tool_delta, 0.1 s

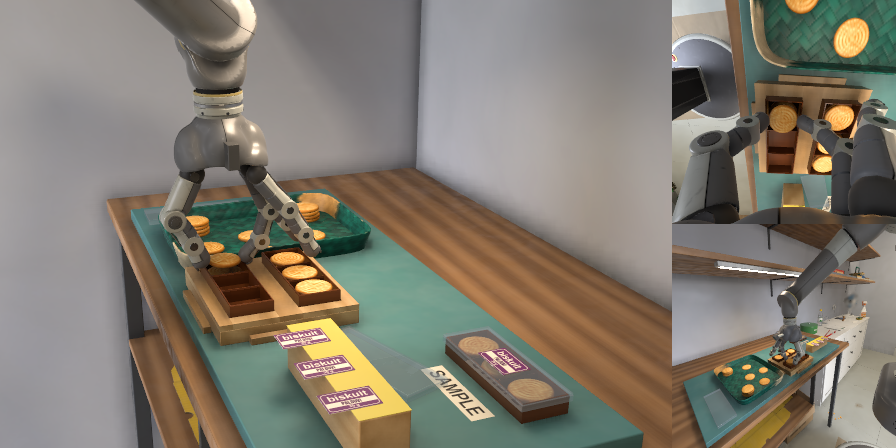R -141 388 1028, 0 100 0, 93 0 37, 37, tips 0 -32 175, 30 108 170, 0 28 178, -30 107 171. Base. Camera 467, 0 33 95, 100 0 0

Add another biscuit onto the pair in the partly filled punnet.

R500500500500500500499t500499500i500501500m500500501r500499500
